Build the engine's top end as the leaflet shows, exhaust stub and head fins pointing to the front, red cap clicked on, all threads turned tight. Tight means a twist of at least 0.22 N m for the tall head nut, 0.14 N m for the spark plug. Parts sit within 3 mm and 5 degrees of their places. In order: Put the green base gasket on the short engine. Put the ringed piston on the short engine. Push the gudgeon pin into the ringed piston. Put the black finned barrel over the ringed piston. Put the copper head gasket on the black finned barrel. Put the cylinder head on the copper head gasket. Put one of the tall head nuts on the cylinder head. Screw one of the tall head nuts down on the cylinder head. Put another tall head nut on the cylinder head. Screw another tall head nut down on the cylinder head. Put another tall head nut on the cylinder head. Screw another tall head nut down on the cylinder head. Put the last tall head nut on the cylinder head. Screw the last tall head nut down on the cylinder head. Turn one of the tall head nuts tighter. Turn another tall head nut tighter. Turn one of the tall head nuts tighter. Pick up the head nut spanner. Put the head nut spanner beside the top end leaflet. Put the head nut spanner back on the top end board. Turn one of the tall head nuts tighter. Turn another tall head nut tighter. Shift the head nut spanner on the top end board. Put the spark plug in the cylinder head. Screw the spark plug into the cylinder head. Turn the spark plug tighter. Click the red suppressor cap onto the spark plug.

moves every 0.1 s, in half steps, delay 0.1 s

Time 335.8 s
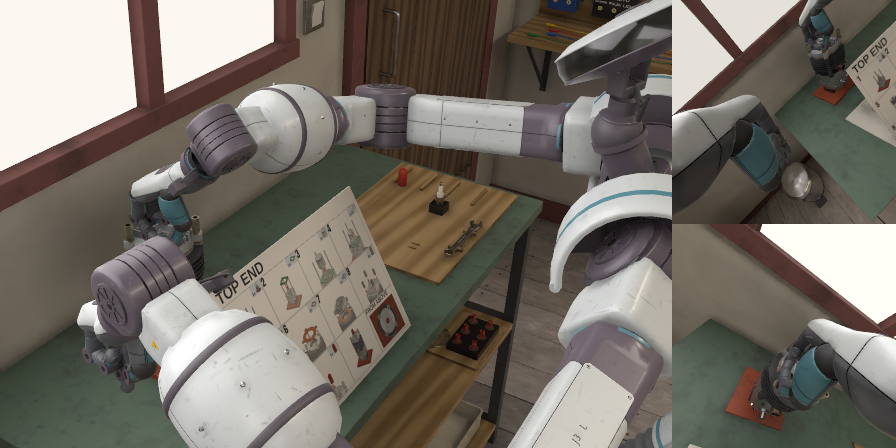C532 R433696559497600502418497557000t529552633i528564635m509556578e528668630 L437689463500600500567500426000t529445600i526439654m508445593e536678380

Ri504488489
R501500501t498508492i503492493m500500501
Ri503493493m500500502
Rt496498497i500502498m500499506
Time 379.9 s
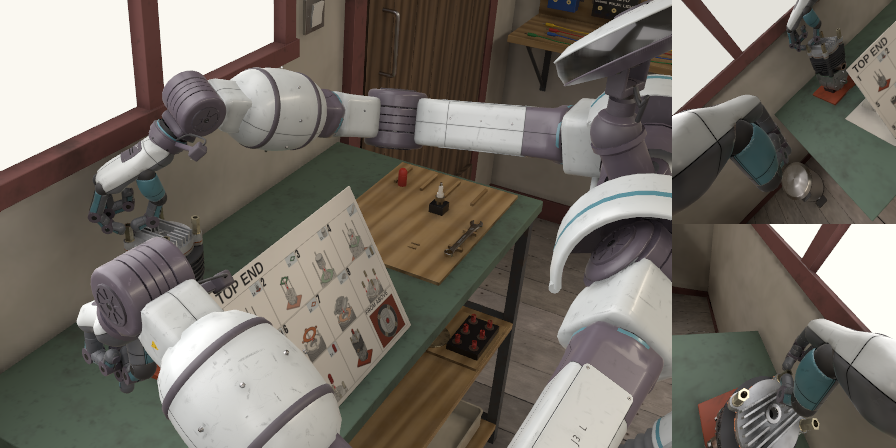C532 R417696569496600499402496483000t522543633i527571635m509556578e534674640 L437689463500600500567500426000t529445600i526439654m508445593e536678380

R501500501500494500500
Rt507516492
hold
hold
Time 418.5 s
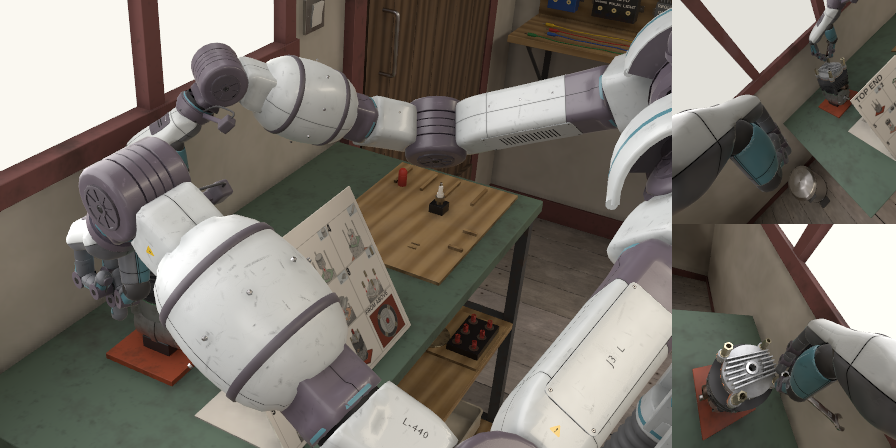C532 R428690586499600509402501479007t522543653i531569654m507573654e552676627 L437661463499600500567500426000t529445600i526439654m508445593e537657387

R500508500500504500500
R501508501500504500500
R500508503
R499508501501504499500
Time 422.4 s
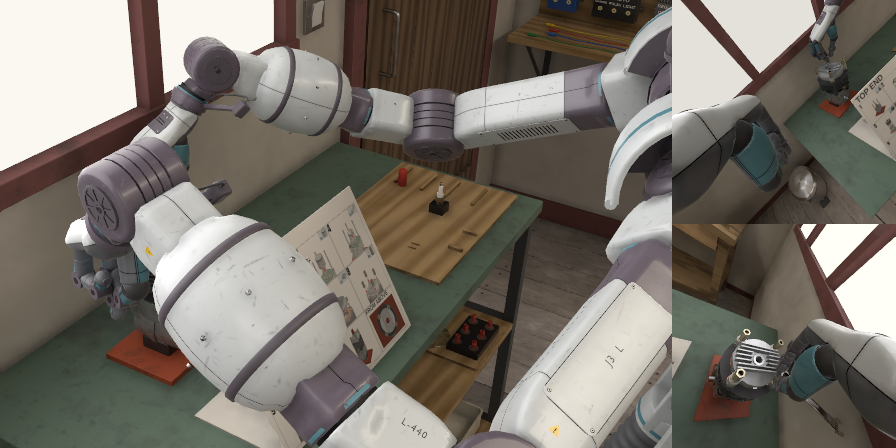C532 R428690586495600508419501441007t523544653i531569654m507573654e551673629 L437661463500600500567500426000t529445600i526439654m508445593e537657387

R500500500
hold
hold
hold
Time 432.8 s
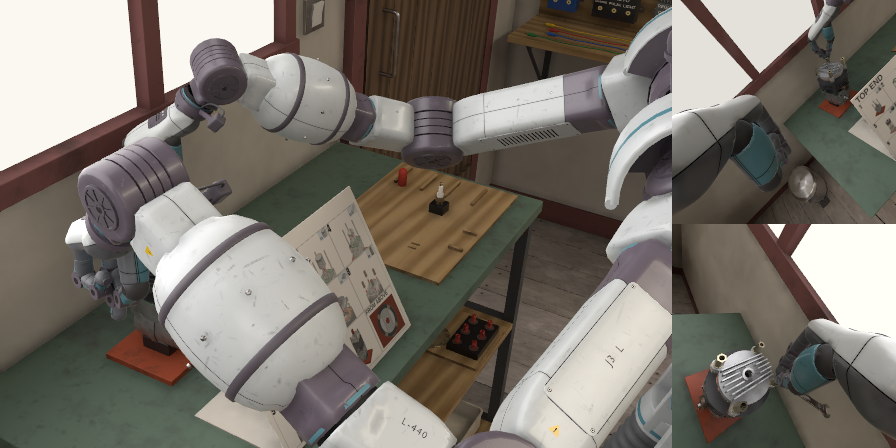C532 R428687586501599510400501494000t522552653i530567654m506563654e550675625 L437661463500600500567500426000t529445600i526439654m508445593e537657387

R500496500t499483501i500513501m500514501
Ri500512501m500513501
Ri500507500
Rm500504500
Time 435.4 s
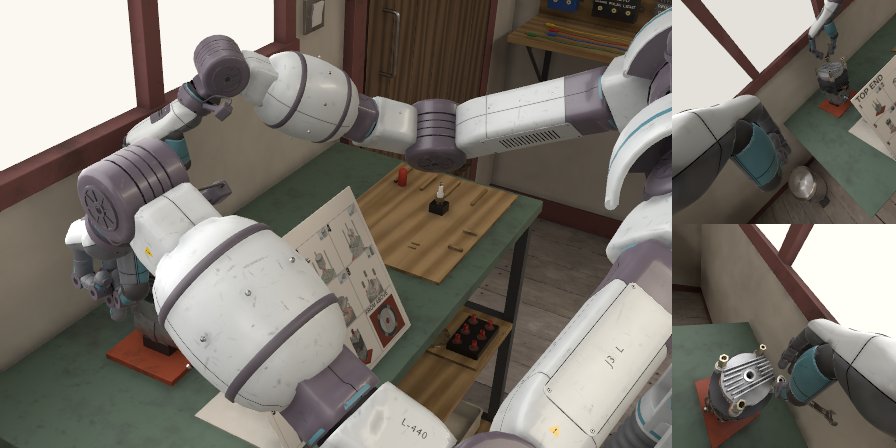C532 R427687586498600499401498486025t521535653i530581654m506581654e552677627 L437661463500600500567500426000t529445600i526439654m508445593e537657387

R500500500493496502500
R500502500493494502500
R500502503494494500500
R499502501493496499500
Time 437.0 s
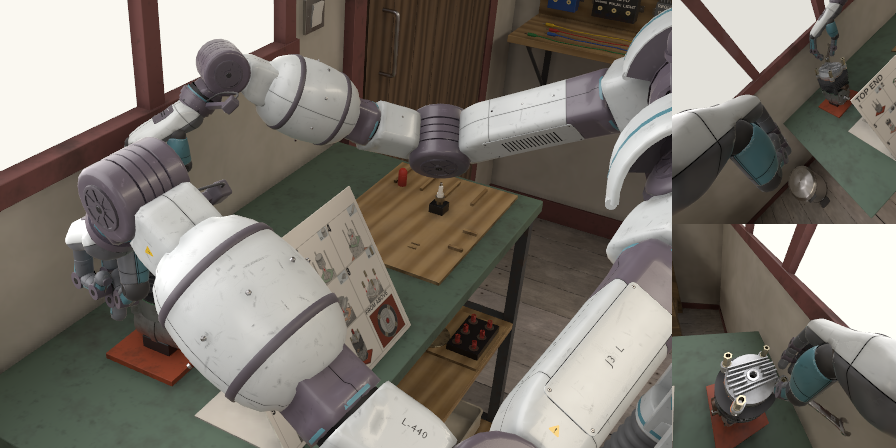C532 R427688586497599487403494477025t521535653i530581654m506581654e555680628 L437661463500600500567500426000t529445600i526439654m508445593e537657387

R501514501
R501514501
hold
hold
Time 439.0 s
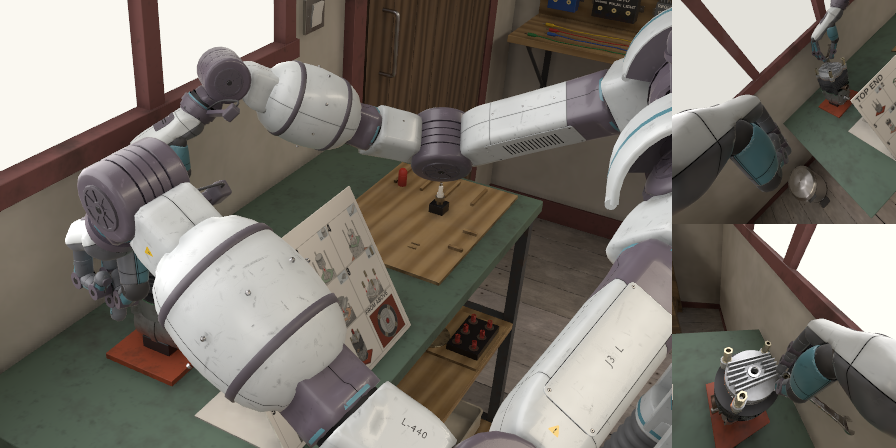C532 R428692586497599487403494477010t521542653i530570655m506575654e556682628 L437661463500600500567500426000t529445600i526439654m508445593e537657387

R500500500500502500500t502516495i500491496m500495498
Rt502518494i500489496m501494498
Rt502520493i500488495m501493497
Rt502520493m501492497
hold
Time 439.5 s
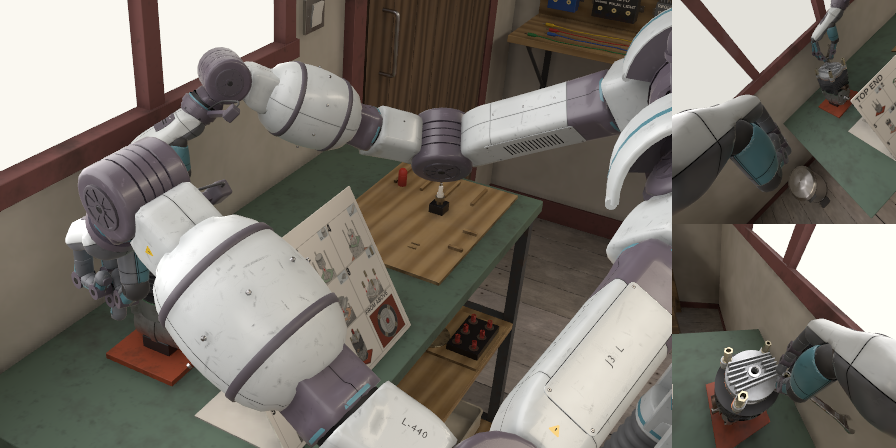C532 R428692586497599487403494477008t521543653i531568653m506575654e556682628 L437661463500600500567500426000t529445600i526439654m508445593e537657387

Rt502520493
R500498500501500499500
R500498500506500500500
R500500497510500501500
R500500497514500502500
R500498497516500501500
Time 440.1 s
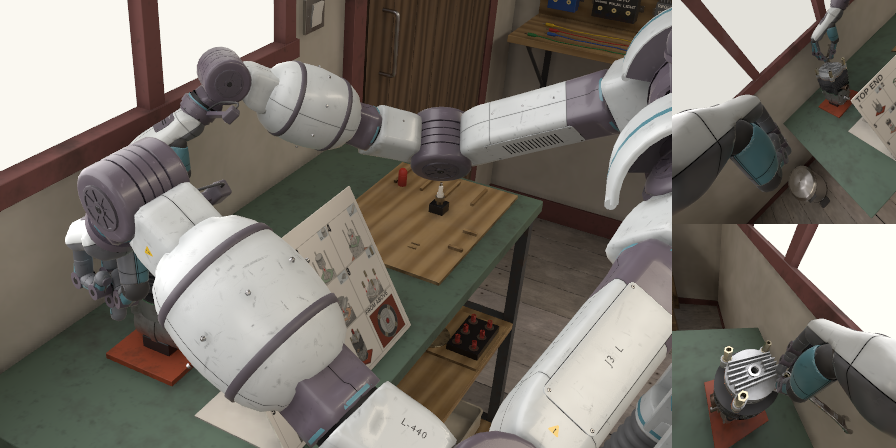C532 R428692586497600491403495477007t521543653i531568653m506575654e555681627 L437661463500600500567500426000t529445600i526439654m508445593e537657387

R500500497516500501500
R500500497513500501500
R500500500507500501500
hold
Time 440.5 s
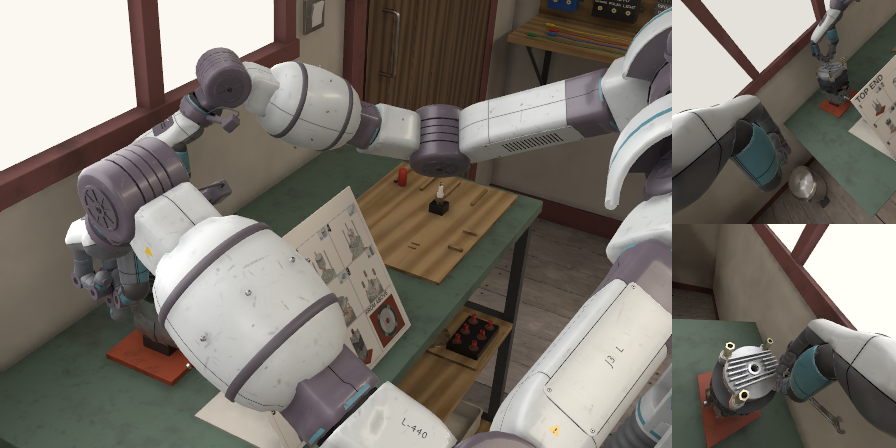C532 R428692586496600500403497477007t521543653i531568653m506575654e554680627 L437661463500600500567500426000t529445600i526439654m508445593e537657387

hold
R500500500504500498500t503525491i499487495m501489495
R501500499510500498500t503528489i498486494
R500500497510500498500t504529488i498485493m501488494
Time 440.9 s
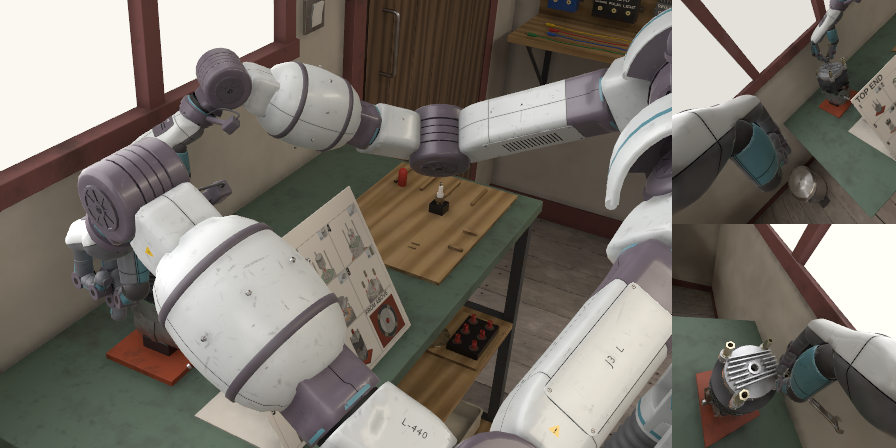C532 R428692586496600503403497477007t521544652i531568653m506575655e554680627 L437661463500600500567500426000t529445600i526439654m508445593e537657387

R499500499510500498500t503522492i499488495m500489495
hold
Rt503526491i500487495m500489495
Rt503525491
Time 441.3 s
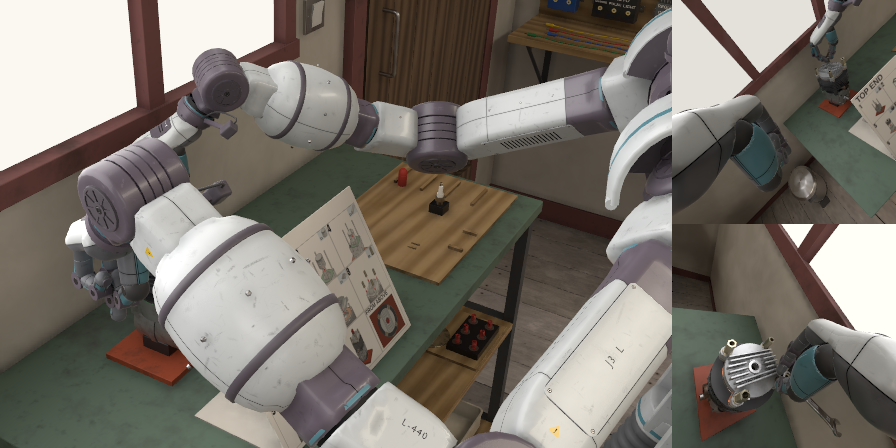C532 R428692585498600510403500476007t522544653i530567653m506575654e553678627 L437661462500600500567500426000t529445600i526439654m508445593e537657387

Rt503525490
Rt503528488i498485493m501487494
hold
Rt502521492i499488495m501490495
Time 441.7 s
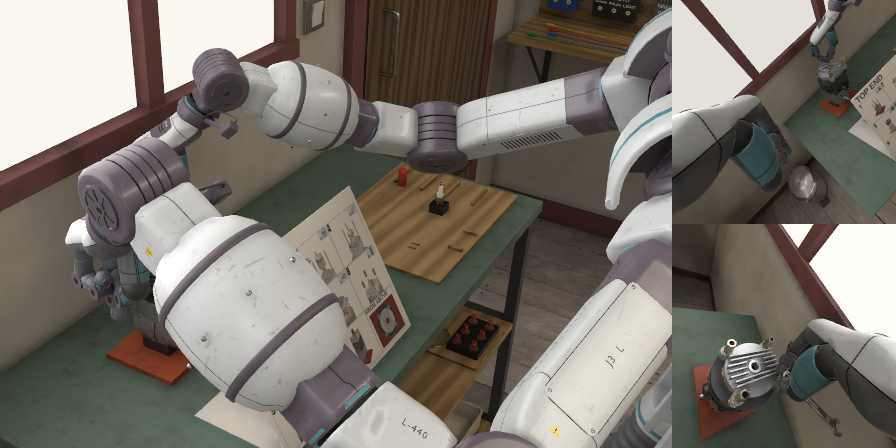C532 R428692586498600510403500476006t522544653i531568653m505575654e553678627 L437661463500600500567500426000t529445600i526439654m508445593e537657387

Rt501507498i501496499m500497499
Rt501500500i501500500m500501500
Rt500499500i500501500
Ri500501500m500501500
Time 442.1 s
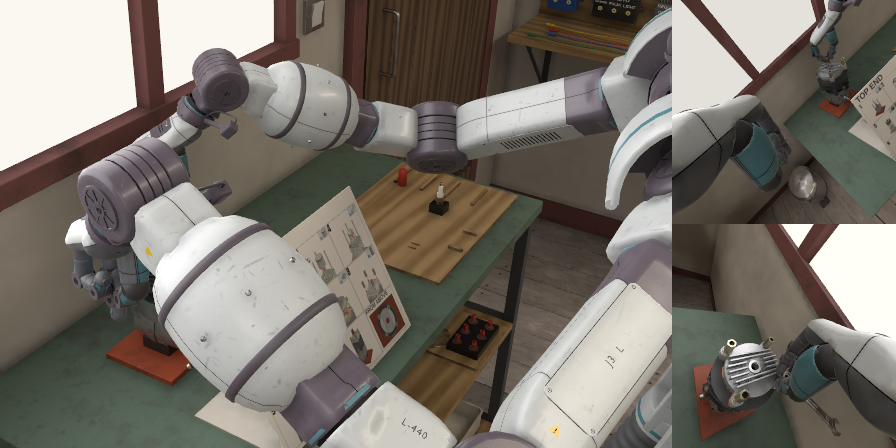C532 R428692586498600510403500476009t522543653i531568654m505575655e553678627 L437661463499600500567500426000t529445600i526439654m508445593e537657387

Rt500500499i500501500m500501500
Rt500498500i500503500m500503500
Rt500495500i500508500m500505499
Rt500494500i499510500m501504499
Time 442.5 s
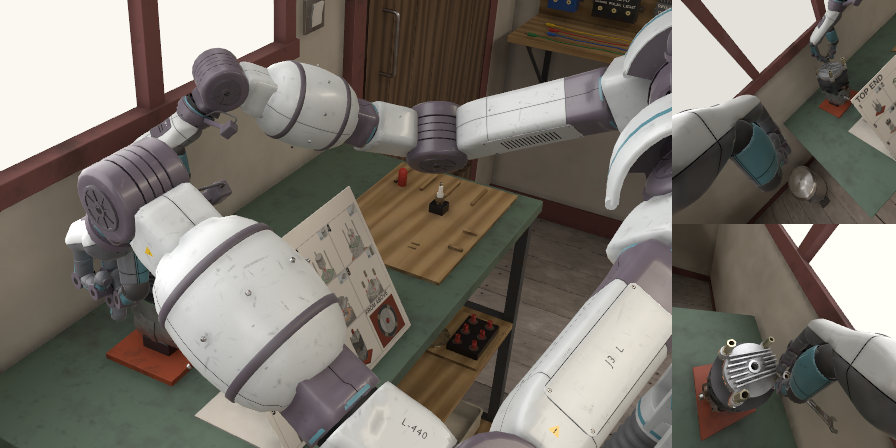C532 R428692586498600510403500476012t522542653i531570654m505577655e553678627 L437661463500600500567500426000t529445600i526439654m508445593e537657387

Rt500496500i499509501m501501500
Rt500499500i499504501m501499500
Ri500500501
Rm500499500
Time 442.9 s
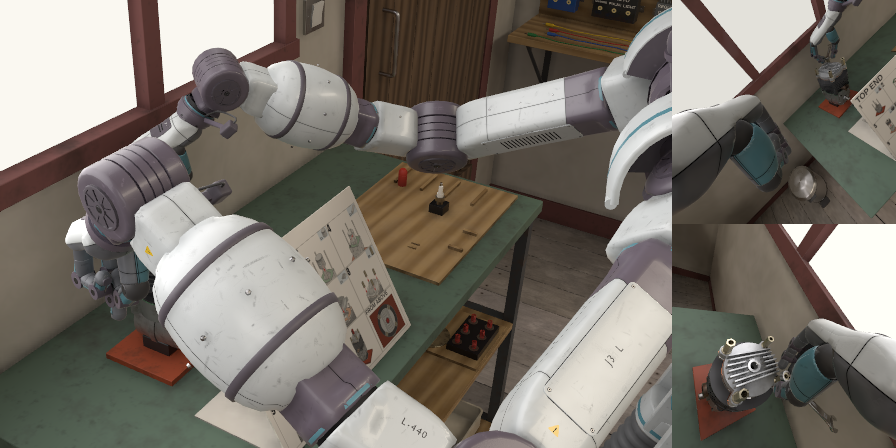C532 R428692586498600510403500477024t522536653i530581655m506580654e553678627 L437661463500600500567500426000t529445600i526440654m508445593e537657387

hold
hold
R500500503493496499500
R500498506486492498500
R500500508483490498500
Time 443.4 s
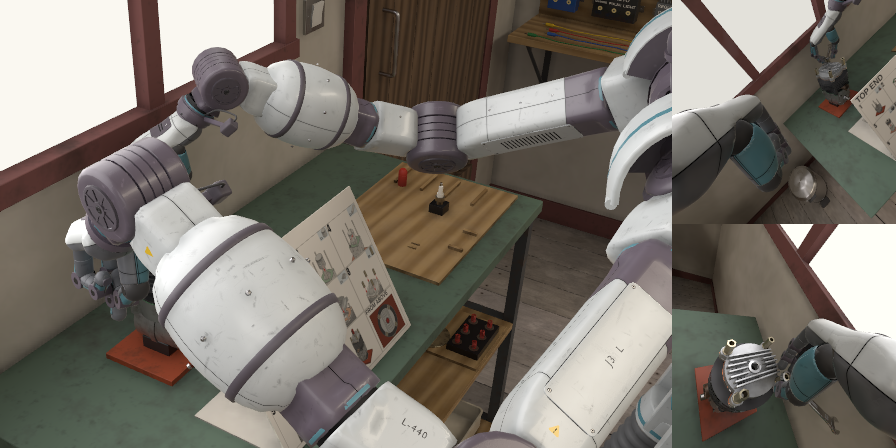C532 R428692586498600506403500475022t522537653i530579655m506580654e553678627 L437661463500600500567500426000t529445600i526439654m508445593e537657387

R500500508483488498500
R500500506487492499500
hold
hold
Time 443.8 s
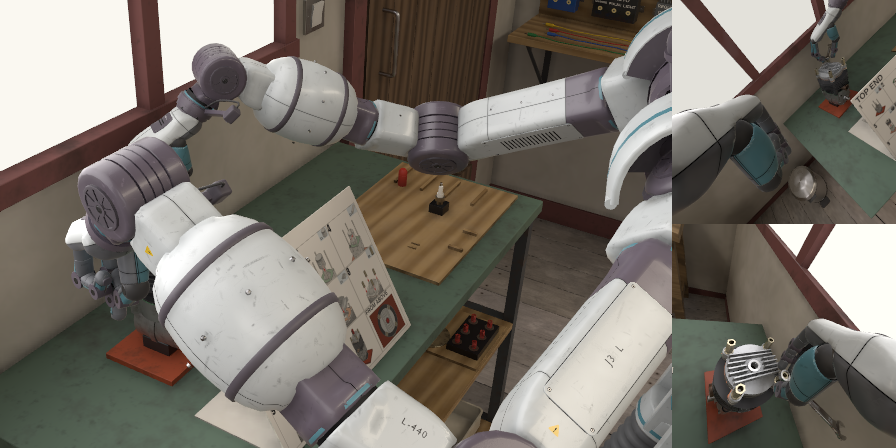C532 R428692587499600497405498469022t522537653i530579655m506580654e554679628 L437661463500600500567500426000t529445600i526439654m508445593e537657387

hold
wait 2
Rt500502500i500496500m500497500
Rt500503500i500494500m500495500
Rt500503500i500494500
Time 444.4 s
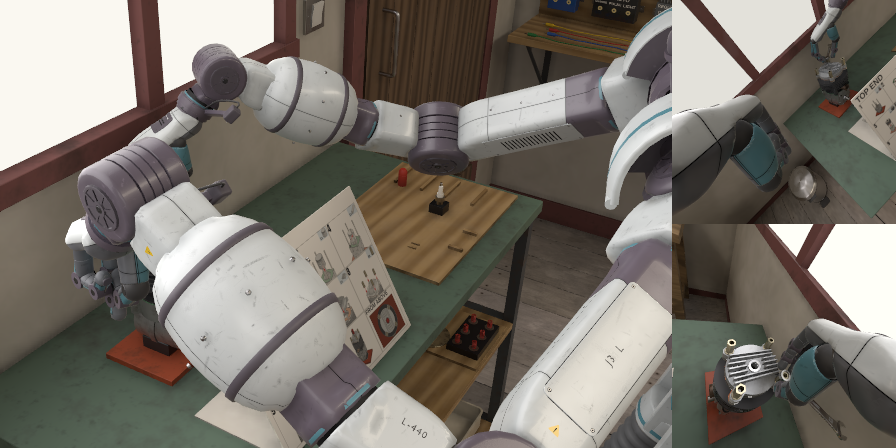C532 R428692587499600496405498469020t522537653i530578655m506578654e554679628 L437661463500600500567500426000t529445600i526439654m508445593e537657387

Rt499503500i500494499m500495500
Rt499503500i500499499m500501500
Rm500501500
Rt500503501
Rt501503499i500496499m500497499
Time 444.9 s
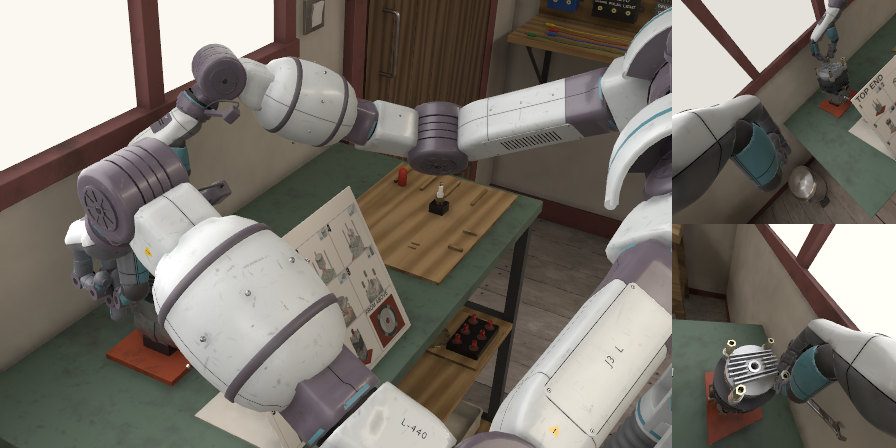C532 R428692587499600496405498469013t521541653i530574655m506575655e554679628 L437661463500600500567500426000t529445600i526439654m508445593e537657387

Rt501510496i499490497m500494498
Rt501512496i499489497
Rt501514495i499489496m500494497
Rt502517495i500488496m501494498
Rt502519493i500487495m501493497
Rt502520493i499486495
Rm500492497
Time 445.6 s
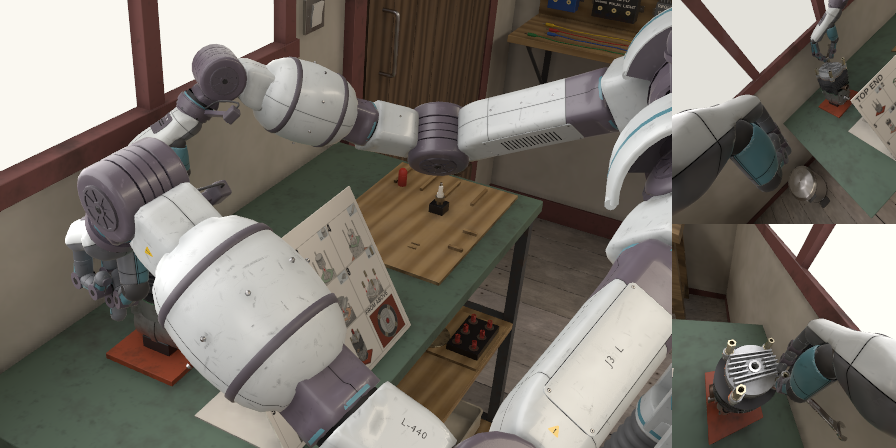C532 R428692587499600496405498469008t522544652i531572654m506574654e554679628 L437661463500600500567500426000t529445600i526439654m508445593e537657387

hold
Rt502522492i499484494
R500500500503500500500t503526490i500482493m501490496
R500500500510500501500
R501500499513500501500
R500500497516500501500t503526489
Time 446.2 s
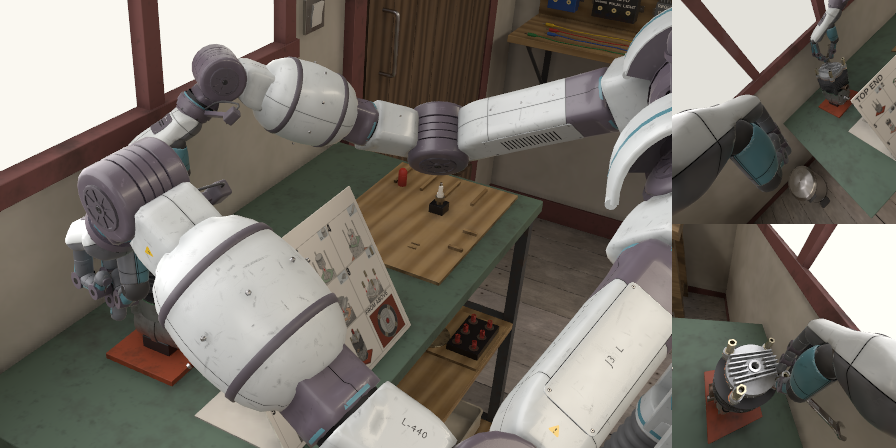C532 R428692586499600499405498469007t522544652i531570654m505574654e554679628 L437661463500600500567500426000t529445600i526439654m508445593e537657387

R500500497516500501500
R500500497514500502500t502523491i498486494m501491496
R500500497510500501500t502524490i498485493m501490495
R500500500506500500500t502521492i498487495m501491496
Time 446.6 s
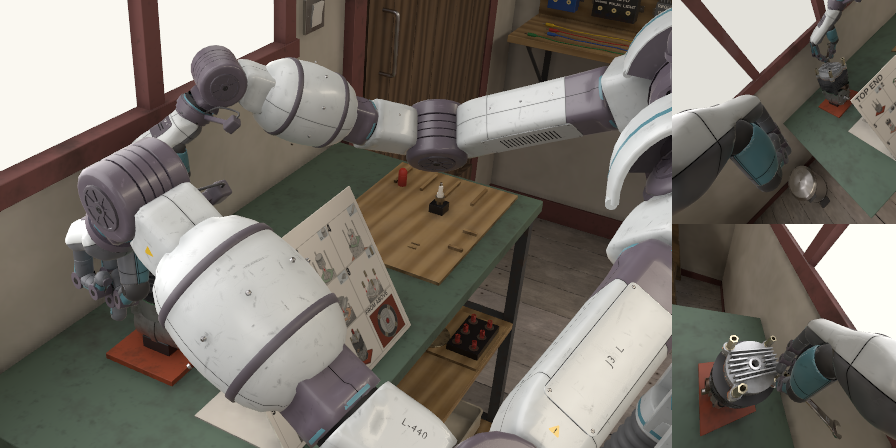C532 R428692586498600509405501469007t522545652i532570654m506574655e553677627 L437661463500600500567500426000t529445600i526439654m508445593e537657387

Rt502516494i498490496m501492496
hold
Rt502520492i498488495m501491495
Rt503523491i499486494m500490495
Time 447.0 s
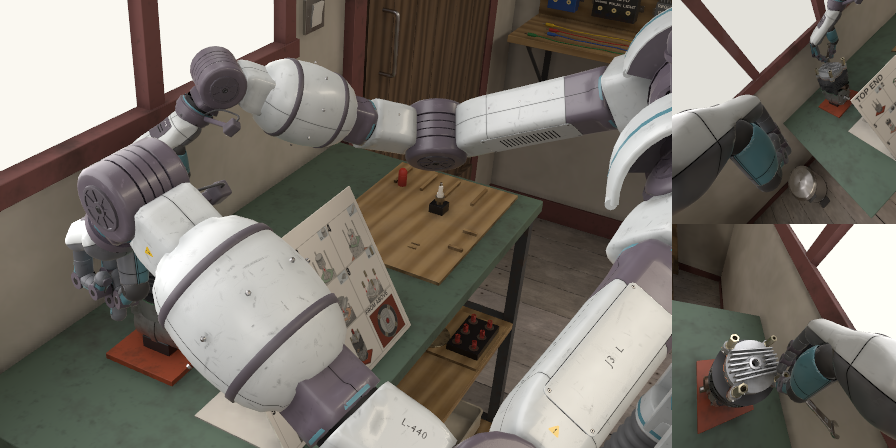C532 R428692586498599512405502469008t521544652i531570654m506575655e552677627 L437661463500600500567500426000t529445600i526439654m508445593e537657387

Rt503526490i499484494m500489495
hold
hold
Ri499484493
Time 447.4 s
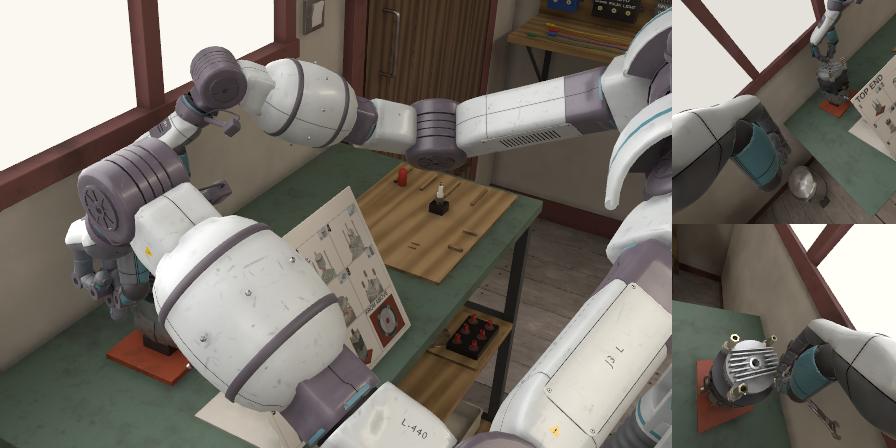C532 R428692586498599512405502469007t521545652i531570654m505574654e552677627 L437661463500600500567500426000t529445600i526439654m508445593e537657387

R500498500503500500500
R499498499507500501500
R500498497507500501500
R500496500
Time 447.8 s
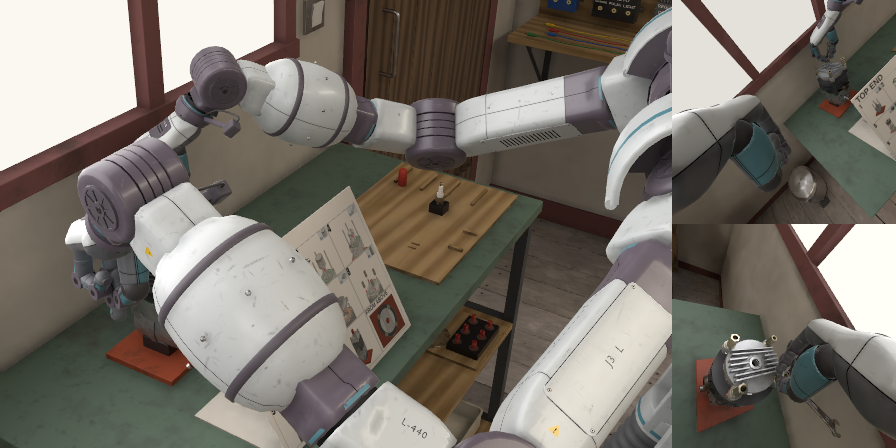C532 R428692586498599514405502469007t521545652i531569653m505574654e552676627 L437661463500600500567500426000t529445600i526439654m508445593e537657387

R500494500
R500494500t503520493i498489496m502491496
R500492500t502517494i498491497m501492496
R500492500
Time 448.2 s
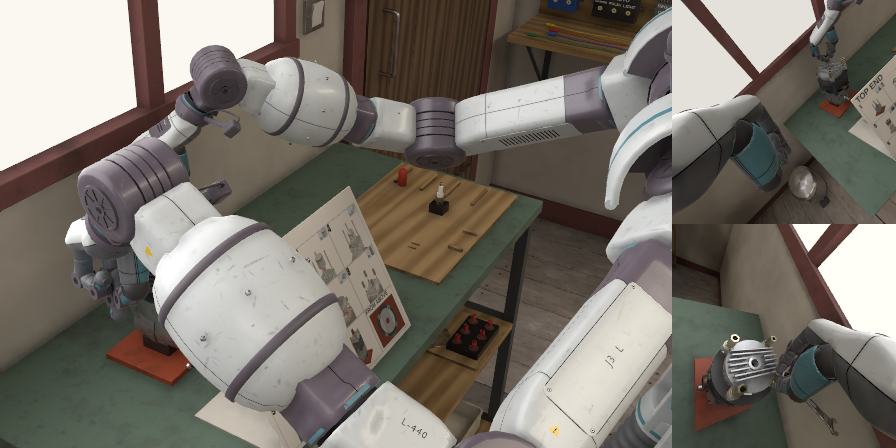C532 R428691586497599515405502469007t521544652i531569653m505574654e552676627 L437661463500600500567500426000t529445600i526439654m508445593e537657387

R500494500m501491496
R500496500
hold
hold
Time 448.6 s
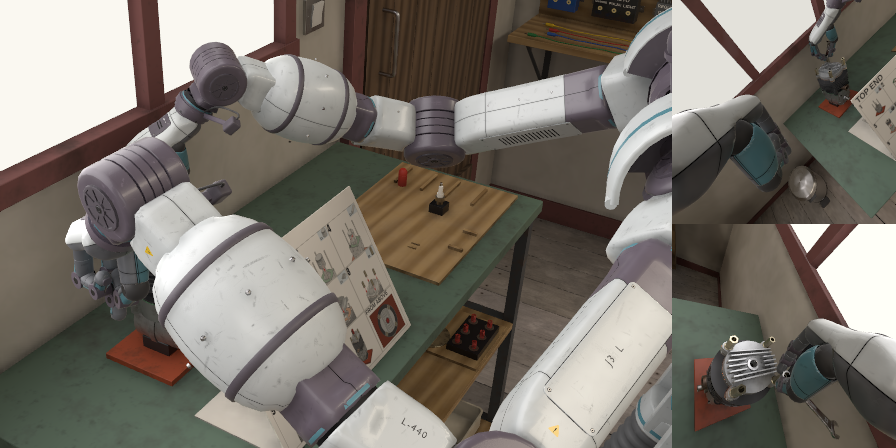C532 R428690586497599515405502469008t521544652i530570654m506575655e551675627 L437661463500600500567500426000t529445600i526439654m508445593e537657387

hold
R501488496
R502476491
R507478471501498501500t503519493i499489495
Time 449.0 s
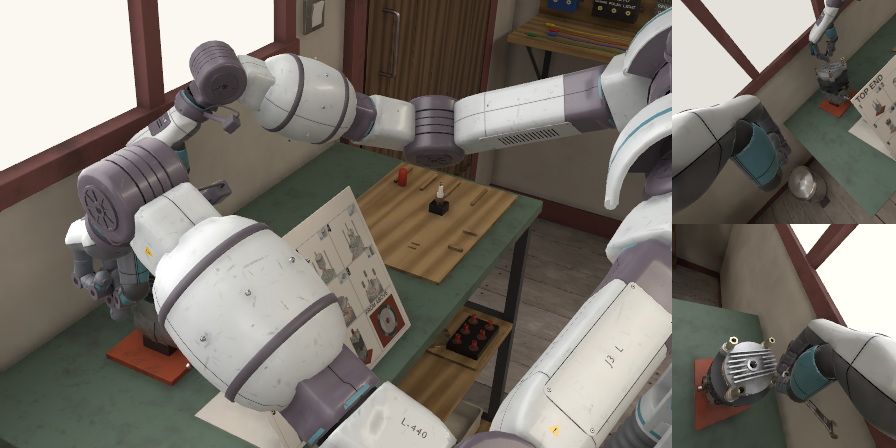C532 R428689586498599515405502469008t521544652i530570654m506575655e551675627 L437661463500600500567500426000t529445600i526439654m508445593e537657387

R513490453503498500500
R517498440504498498500t503522492i499487495m501489495e492502485
R516498437503498500500t503525490i499486494m501488494e491500484
R516500437503496500500t504526489i499485494
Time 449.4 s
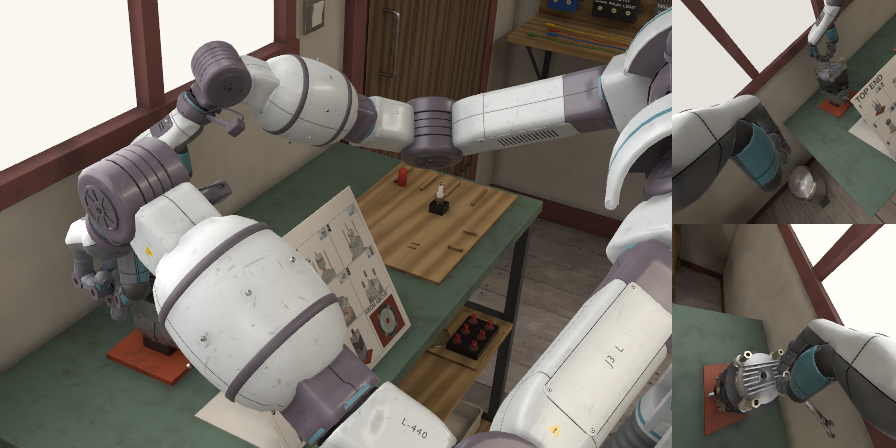C532 R431686576497599517405503468008t521544652i530570653m506575655e550675624 L437661463500600500567500426000t529445600i526439654m508445593e537657387

R518500435503496500500
R518498438503496500500t503525490i500487495m500487494
R517502442t500521492i500491497m501484493
R511512461501498499500t503520492i500488496m500496500
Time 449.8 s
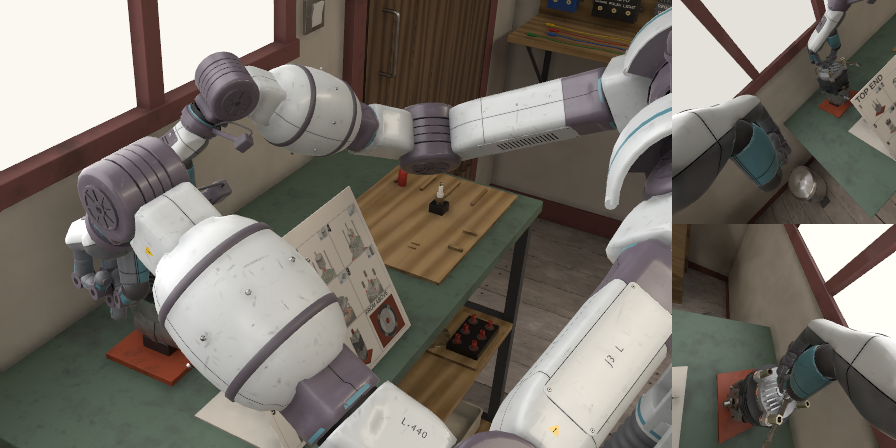C532 R434686563496598519406503465000t522552650i530565651m506564650e548676620 L437661463500600500567500426000t529445600i526439654m508445593e537657387

R505518480t503520492i499487495m500499501
R501514496t500494503i500505502m499506505
Rt500497503i500502502m499502504
hold
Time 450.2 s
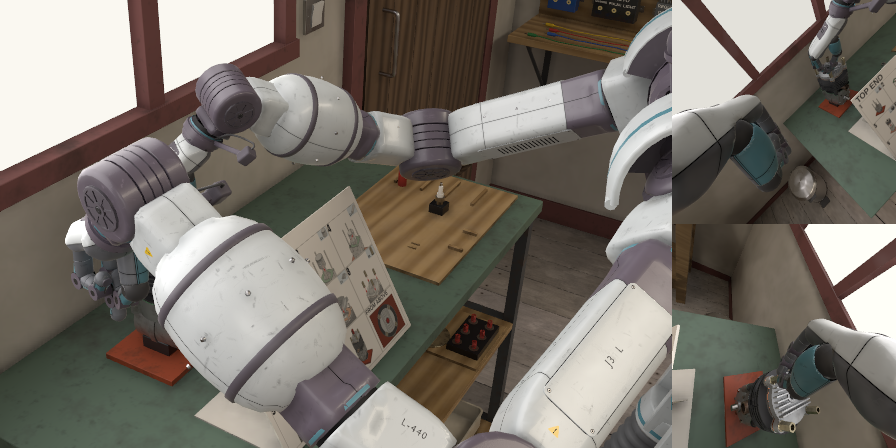C532 R435689559497598519407504465000t521550651i529566653m506565652e548677617 L437661463500600500567500426000t529445600i526439654m508445593e537657387

Rt500502501i500499501m500498501
Rt500502500i500499500m500499500
R500490500494498500500t501515495i500491497m501495498
R500476503487494499500t503526489i500483493m501491495
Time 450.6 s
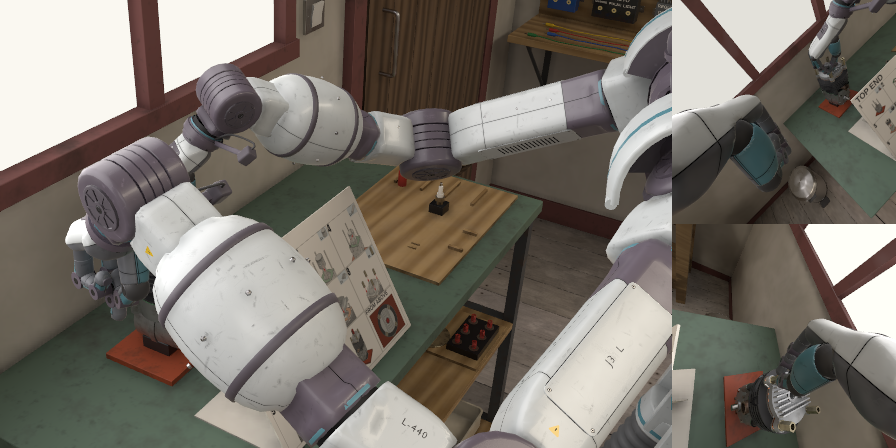C532 R435689559497598519407504464000t521550653i529567654m506565655e548677617 L437661463500600500567500426000t529445600i526439654m508445593e537657387

R500464506482492500500t504529487i499481491m501490495
R500458506477492498500t503520492i499486494m500494497
R500462506479492500500t502511495i499492496m500498499
R499470504482492500500t501504498i502496499m499500500
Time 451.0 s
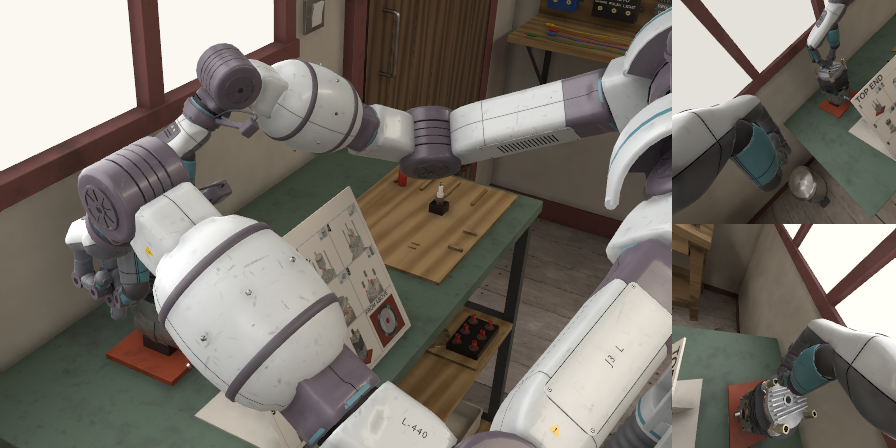C532 R436681559497600505409499459000t520554652i529566654m506561653e548677619 L437661463500600500567500426000t529445600i526439654m508445593e537657387

R499484501t500497500i501501500m500502501
R500494500m500502501
Rt500498500m500502501
hold
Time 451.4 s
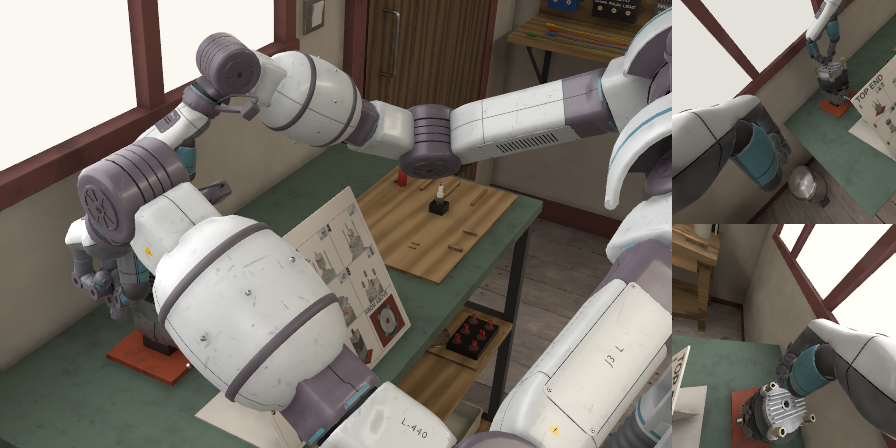C532 R435678559497600499410497457000t521551652i531567654m506563654e548677619 L437661463500600500567500426000t529445600i526439654m508445593e537657387

hold
Rt500497501i500505502m500499499
Rt500484503i501522505m501490488
Rt500459505i498543504m502484465
Rt501448501i496549499m503490449
Rt502457498i494535496m501499457
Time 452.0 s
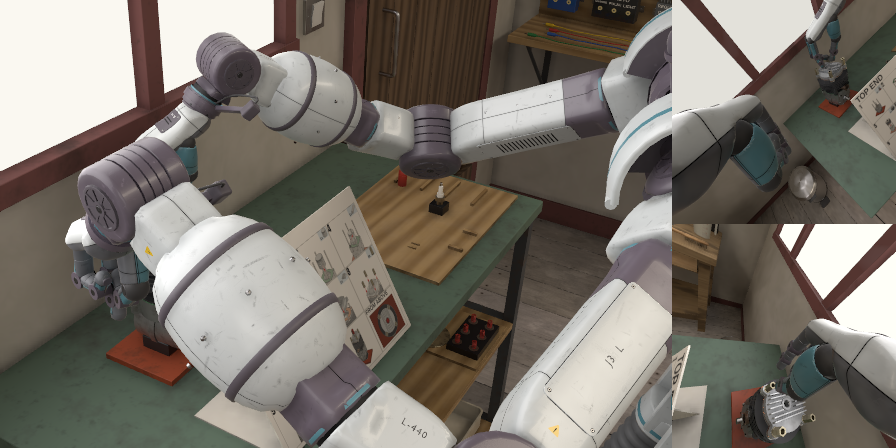C532 R436678559497600499410497457006t521542654i531580658m506557647e549677619 L437661463500600500567500426000t529445600i526439654m508445593e537657387

Rt501472495i493522494
Rt500485497i495513496
Ri496509497m500502496
Ri498506498m500502496
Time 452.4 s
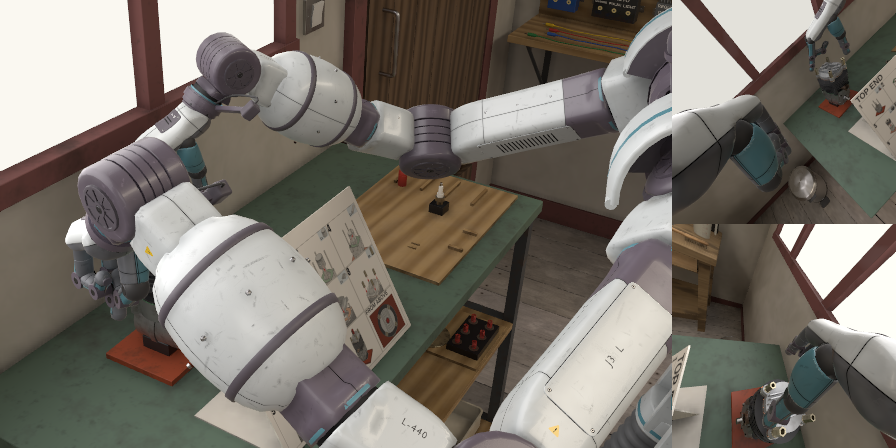C532 R436678559497600499410497457078t522490653i523623655m508552597e549677619 L437661463500600500567500426000t529445600i526439654m508445593e537657387

Ri499499500
R511500518t500503501i500494501
R527502545499498501500t500507501i500491501
R541502574497496500500t500510501i500490501
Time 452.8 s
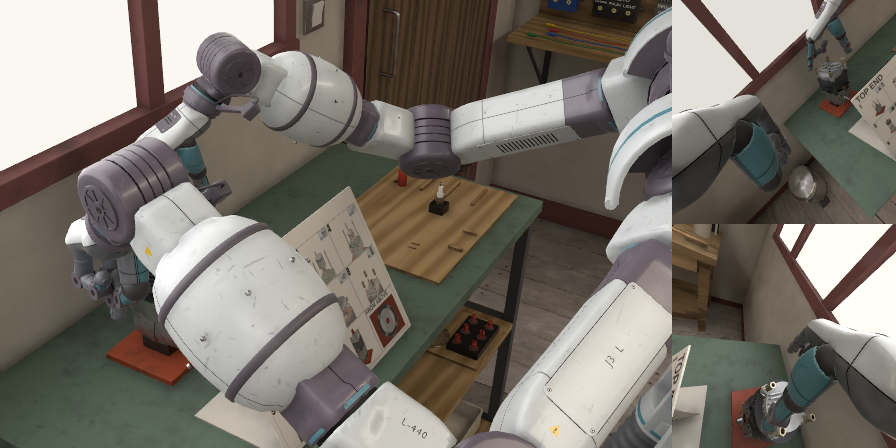C532 R436678560497600499410497457082t521487652i522625654m508554593e549677620 L437661462500600500567500426000t529445600i526439654m508445593e537657387

R552502592499496499500t500511500i500490500
R558500600499496499500t500510500i500489500
R559502602499496499500t500510500i500489500
R559502602499496499500t500511500i500489495
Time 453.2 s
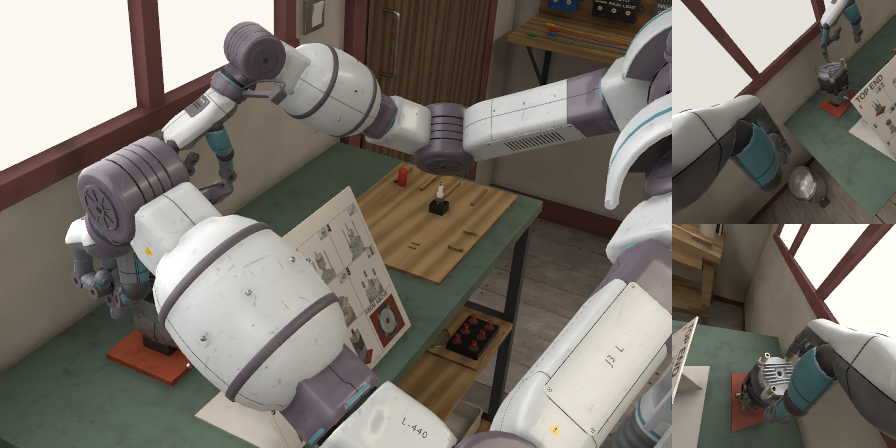C532 R446678577496600498411496454063t521500653i522612655m508554593e559681633 L437661463499600500567500426000t529445600i526439654m508445593e537657387

R558502600501496499500t500510498i501489489
R557502602501496499500t501511492i502490485
R557502602499496499500t502511485i503491485
R558504603499496499500t502510482i502491491
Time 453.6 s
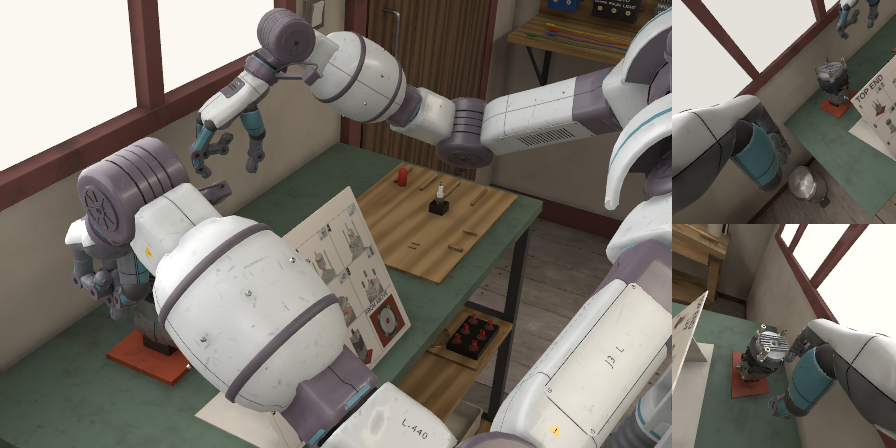C532 R458679598495600498412495452042t522513651i523597644m508554593e572684647 L437661463499600500567500426000t529445600i526439654m508445593e537657387

R558502603499496499500t501507487i501490496
R559502602500496497500t501507493i501494499
R558504600500496497500t500509498i501495500
R557524592499496499500t500509500i501495500
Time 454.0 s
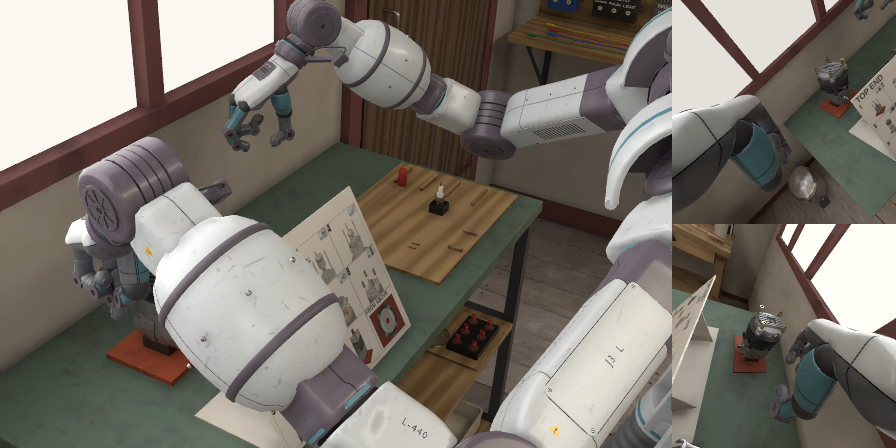C532 R470679620495600497414495449025t524525634i525585635m508554593e587684659 L437661463499600500567500426000t529445600i526439654m508445593e537657387

R557548578499496499500t500507500
R551578551t500502500
R539596522t500501500
R530610500t500501500
